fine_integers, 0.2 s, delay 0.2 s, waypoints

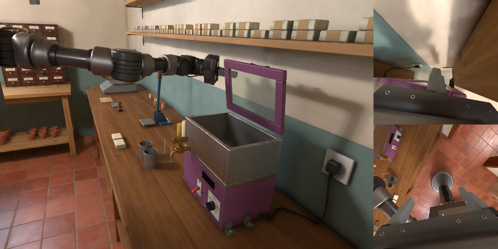R 381 70 650, 0 0 -100, 0 -100 0, 110. L 736 663 442, 99 -12 -10, 6 -32 95, 0. Camera 890 -292 592, -32 88 -36, 94 35 3
38122,6958,65017,31410,18,3,11000,73614,66279,44225,15617,9972,12936,0

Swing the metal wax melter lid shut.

38043,6956,65034,31411,22,7,11000,74009,66170,44144,15656,10025,12940,0
